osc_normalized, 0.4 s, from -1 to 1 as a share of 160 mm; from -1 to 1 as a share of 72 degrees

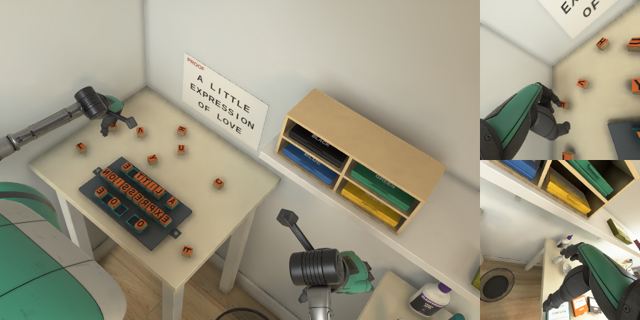R 543 -54 273, 0 0 -100, 100 0 0, 96, tips 15 -12 123, 21 106 124, 4 106 125, -13 107 122, -28 104 102. L 340 668 61, -14 13 -98, -72 -70 1, 21, tips 15 -21 124, 15 -72 125, 6 -43 74, -10 -40 66, -22 -39 60. Base. Camera 132 -235 1060, 39 50 -77, 87 -47 13

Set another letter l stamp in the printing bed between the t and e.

[0.000, 0.000, 0.000, 0.000, 0.000, 0.000, -1.00, 0.000, 0.000, 0.000, 0.000, 0.000, 0.000, 0.000, 0.000, 0.000, 0.000, 0.000, 0.000, 0.000, 0.000, 0.000, 0.091, 0.193, -0.078, 0.002, 0.000, 0.441, 0.55, 0.000, 0.000, 0.000, 0.000, 0.000, 0.000, 0.000, 0.000, 0.000, 0.000, 0.000, 0.000, 0.000, 0.000, 0.000, 0.000, 0.000, 0.000]
